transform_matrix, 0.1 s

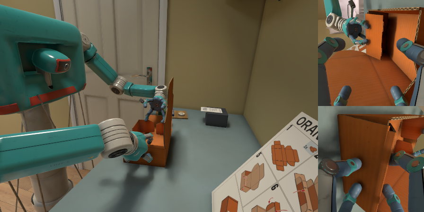R 470 -65 65, 7 79 -61, 62 44 65, 44, tips 0 -27 123, 35 0 123, 0 31 123, -29 0 124. L 467 148 114, 1 -97 -24, -72 16 -68, 92, tips 0 53 123, 53 0 124, 0 -53 123, -53 0 123. Base. Camera 605 -529 373, -16 94 -30, 98 18 2
right matrix: -0.784 0.616 0.072 0.470 0.422 0.443 0.791 -0.065 0.456 0.651 -0.607 0.065; gripper: 0.044; thumb: 0.000 -0.027 0.123; index: 0.035 0.000 0.123; middle: 0.000 0.031 0.123; ring: -0.029 0.000 0.124
left matrix: -0.699 -0.716 0.012 0.467 -0.177 0.157 -0.972 0.148 0.693 -0.681 -0.236 0.114; gripper: 0.092; thumb: 0.000 0.053 0.123; index: 0.053 0.000 0.124; middle: 0.000 -0.053 0.123; ring: -0.053 0.000 0.123
base: 0.000 0.000 0.000

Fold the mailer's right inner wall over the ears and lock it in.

right matrix: -0.809 0.571 0.141 0.469 0.492 0.526 0.693 -0.062 0.322 0.630 -0.707 0.057; gripper: 0.040; thumb: 0.000 -0.022 0.123; index: 0.034 0.000 0.124; middle: 0.000 0.031 0.124; ring: -0.023 0.000 0.123
left matrix: -0.692 -0.722 0.012 0.467 -0.179 0.155 -0.972 0.149 0.700 -0.674 -0.237 0.107; gripper: 0.096; thumb: 0.000 0.058 0.122; middle: 0.000 -0.053 0.124; ring: -0.066 0.000 0.120
